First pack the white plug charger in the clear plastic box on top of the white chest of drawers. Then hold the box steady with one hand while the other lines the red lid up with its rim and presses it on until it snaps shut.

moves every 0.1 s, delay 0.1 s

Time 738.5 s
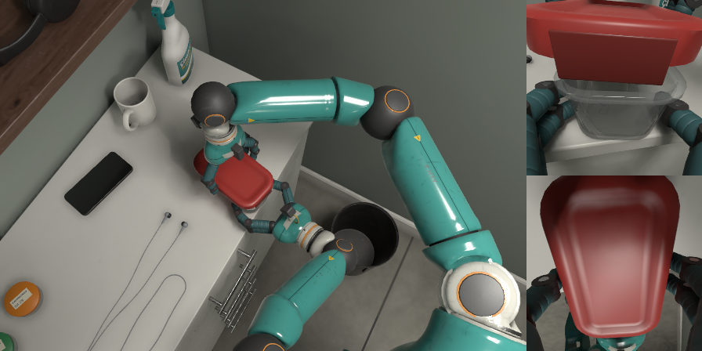C567 R487717344508599493566500576092t500445646i512554647m488554647e556669351 L498735336426522563565500576071t500547646i512458647m488460647e501682250

hold
R498503501498498496500
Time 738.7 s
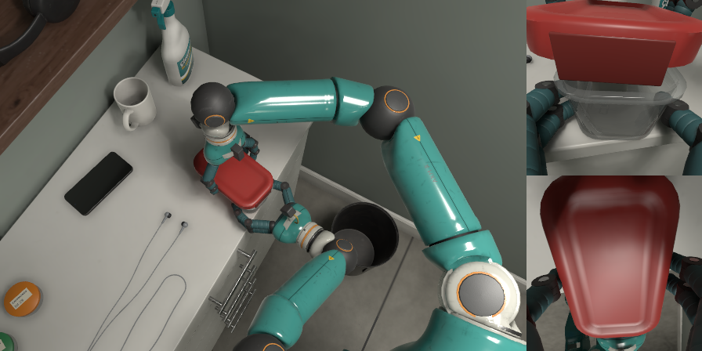C567 R487717344508599493565500576092t500445646i512554647m488554647e556669351 L498735336426522563565500576071t500547646i512458647m488460647e501682250

R496506502496497493500
R497509502497497494500
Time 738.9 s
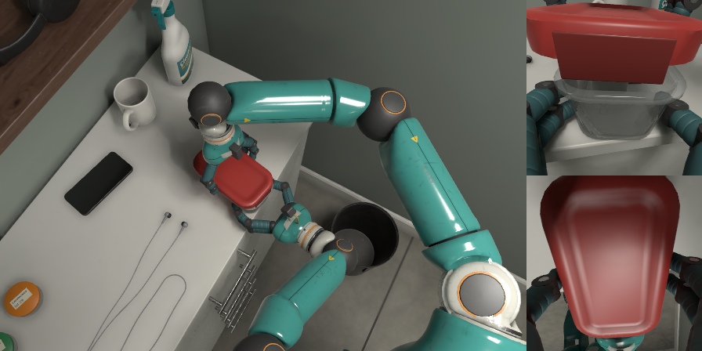C567 R486718345512599491564499577092t500445646i512554647m488554647e555669350 L498735336426522563565500576071t500547646i512458647m488460647e501682250

R499510501
R502507502501500500500
